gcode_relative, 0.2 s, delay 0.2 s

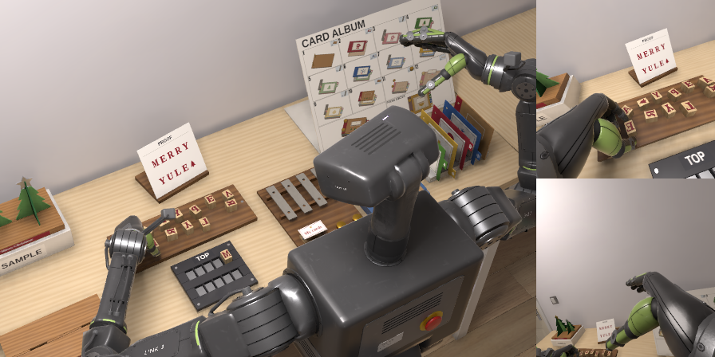R 360 -311 1271, 38 84 -40, 89 -22 40, 96, tips 15 -12 123, 21 106 124, 4 106 125, -13 107 122, -28 104 102. L 529 217 837, 2 -40 -92, -100 -6 0, 18, tips 15 -24 124, 15 -70 126, 7 -43 74, -10 -40 66, -21 -39 59. Base. Camera -596 601 2373, 57 -35 -75, -50 -86 2

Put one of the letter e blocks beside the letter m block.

T2 G91 G1 X0.0 Y0.0 Z0.0 A0.0 B0.0 C0.0 S9.9
T2 M100 (thumb) -0.2 -5.1 0.0
T2 M100 (index) 0.1 5.8 0.0
